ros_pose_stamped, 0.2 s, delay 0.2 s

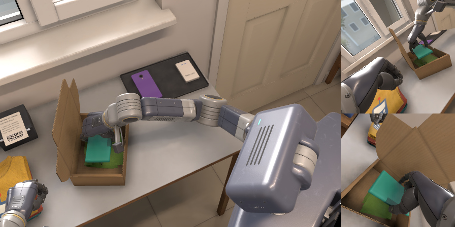R 579 -16 106, 11 -13 -98, 81 58 2, 48, tips 14 3 124, 14 88 125, 6 45 63, -10 43 56, -22 42 50. L 566 223 147, 16 -40 -90, -59 69 -41, 0, tips 15 -43 124, 21 -53 126, 4 -52 125, -13 -51 122, -28 -53 110. Base. Camera 42 340 1142, 33 -46 -83, -81 -58 0
right_pose: {position: {x: 0.5787, y: -0.0160, z: 0.1060}, orientation: {x: 0.455, y: 0.886, z: -0.033, w: 0.081}}
right_gripper: {position: 0.0483}
right_thumb: {thumb_x: 0.0140, thumb_y: 0.0029, thumb_z: 0.1243}
right_index: {index_x: 0.0144, index_y: 0.0878, index_z: 0.1253}
right_middle: {middle_x: 0.0064, middle_y: 0.0446, middle_z: 0.0630}
right_ring: {ring_x: -0.0103, ring_y: 0.0431, ring_z: 0.0560}
right_little: {little_x: -0.0220, little_y: 0.0420, little_z: 0.0504}
left_pose: {position: {x: 0.5662, y: 0.2234, z: 0.1474}, orientation: {x: -0.324, y: 0.920, z: -0.219, w: 0.010}}
left_gripper: {position: 0.0000}
left_thumb: {thumb_x: 0.0146, thumb_y: -0.0432, thumb_z: 0.1239}
left_index: {index_x: 0.0212, index_y: -0.0529, index_z: 0.1256}
left_middle: {middle_x: 0.0043, middle_y: -0.0522, middle_z: 0.1250}
left_ring: {ring_x: -0.0127, ring_y: -0.0509, ring_z: 0.1219}
left_little: {little_x: -0.0280, little_y: -0.0529, little_z: 0.1096}
base: {forward: 0.0000, left: 0.0000, turn_left: 0.000}

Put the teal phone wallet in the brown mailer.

right_pose: {position: {x: 0.5793, y: -0.0161, z: 0.0984}, orientation: {x: 0.455, y: 0.886, z: -0.033, w: 0.081}}
right_gripper: {position: 0.0333}
right_thumb: {thumb_x: 0.0156, thumb_y: 0.0277, thumb_z: 0.1231}
right_index: {index_x: 0.0161, index_y: 0.0657, index_z: 0.1235}
right_middle: {middle_x: 0.0064, middle_y: 0.0446, middle_z: 0.0629}
right_ring: {ring_x: -0.0107, ring_y: 0.0426, ring_z: 0.0557}
right_little: {little_x: -0.0216, little_y: 0.0419, little_z: 0.0504}
left_pose: {position: {x: 0.5661, y: 0.2232, z: 0.1474}, orientation: {x: -0.324, y: 0.921, z: -0.218, w: 0.010}}
left_thumb: {thumb_x: 0.0152, thumb_y: -0.0460, thumb_z: 0.1231}
left_index: {index_x: 0.0212, index_y: -0.0507, index_z: 0.1248}
left_middle: {middle_x: 0.0042, middle_y: -0.0523, middle_z: 0.1246}
left_ring: {ring_x: -0.0126, ring_y: -0.0511, ring_z: 0.1219}
left_little: {little_x: -0.0279, little_y: -0.0532, little_z: 0.1096}
